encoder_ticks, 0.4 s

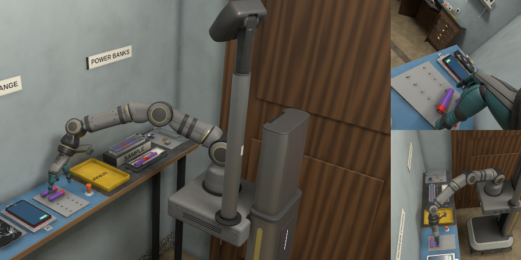R joints -19 60 23 52 17 53 -70, 522 374 53, 0 1 -100, 1 100 1, 53, tips 13 -6 104, 12 84 105, 6 37 62. Torso joints 547. Base. Camera -626 1266 953, 49 -76 -43, -83 -56 5
1836,2732,2306,2636,2239,2647,1248,53,13,-6,104,12,84,105,6,37,62,547,0,0,2048

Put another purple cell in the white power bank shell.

1798,2788,2293,2547,2226,2668,1272,54,13,-6,105,12,84,105,6,37,62,547,0,0,2048
